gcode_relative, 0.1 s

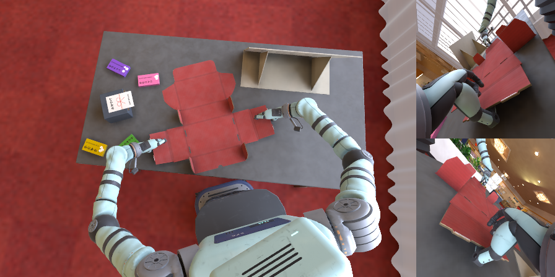R 448 -237 797, 10 32 -94, 27 90 33, 28, tips 13 11 91, 13 67 91, 5 37 62. L 455 239 798, 9 -32 -94, -25 91 -33, 29, tips 13 -11 90, 13 -68 91, 5 -37 62. Base. Camera 199 66 1886, 21 -4 -98, -27 -96 -2

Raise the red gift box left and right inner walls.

T1 G91 G1 X0.0 Y3.9 Z10.3 A-0.4 B0.1 C-0.1 S28.2
T2 G91 G1 X0.0 Y-3.7 Z10.4 A0.2 B0.1 C0.0 S28.5
